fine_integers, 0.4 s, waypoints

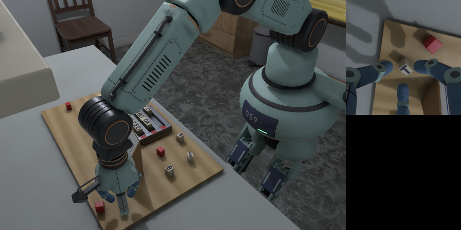R 599 45 860, -2 -4 -100, -29 -96 4, 35, tips 0 -25 146, 22 13 147, -22 12 147. Base. Camera 723 435 1429, -45 -64 -62, -82 58 0
59860,4487,85958,30676,-4548,-183,3506,0,-2533,14632,2231,1264,14653,-2240,1243,14657,0,0,0

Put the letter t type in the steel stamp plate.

59402,4445,86632,30428,7008,-164,3480,0,-2488,14673,2193,1254,14641,-2284,1288,14655,-12,-20,1
